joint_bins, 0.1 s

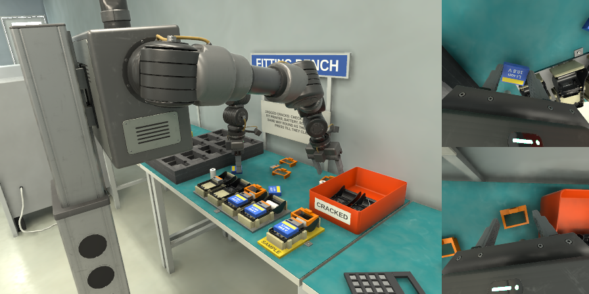R joints 81 -7 -121 42 -52 -3 -55, 700 -64 52, 35 -4 -93, 32 -93 16, 71. L joints 88 23 -123 103 -58 -9 -42, 467 190 52, 0 0 -100, -52 -86 0, 52. Torso joints 692. Base. Camera -121 -793 553, 44 83 -34, 87 -49 -8

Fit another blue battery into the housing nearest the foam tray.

128 127 128 127 128 129 127 163 132 128 127 137 127 127 113 98 128 128 128 128
